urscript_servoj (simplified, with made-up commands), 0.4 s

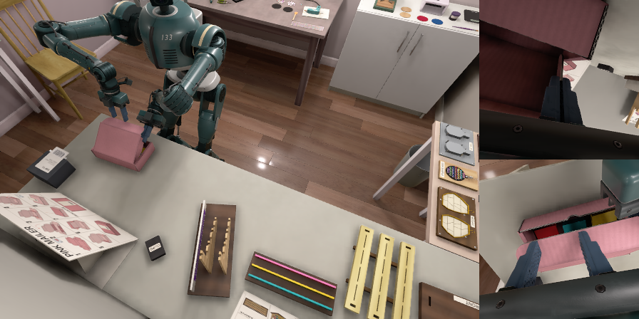R joints 103 27 -102 115 88 -79 84, 404 -53 153, 17 1 -98, -7 100 0, 50. L joints 91 9 -131 125 16 -109 144, 432 75 96, 93 13 -35, -18 98 -10, 1. Torso joints 373. Base. Camera 868 756 976, -50 -24 -83, -45 89 1
right: servoj([1.7891, 0.4630, -1.7721, 2.0053, 1.5292, -1.3805, 1.4747])
right: rq_move(138)
left: servoj([1.5865, 0.1548, -2.2921, 2.1780, 0.2820, -1.9063, 2.5220])
left: rq_move(252)
set_torso([0.373])
set_base([0.000, 0.000, 0.0000])

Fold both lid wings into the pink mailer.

right: servoj([1.7642, 0.4423, -1.7847, 1.9979, 1.4995, -1.3630, 1.4938])
left: servoj([1.5846, 0.1558, -2.2946, 2.1784, 0.2742, -1.9085, 2.5287])
left: rq_move(219)
set_base([0.000, 0.000, -0.0001])
